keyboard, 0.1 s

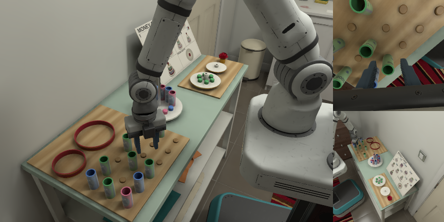R -59 585 563, 1 100 0, 94 -1 34, 44. Base. Camera 1447, 0 62 79, 100 0 0

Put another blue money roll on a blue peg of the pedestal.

> a5 f1 s20 e2
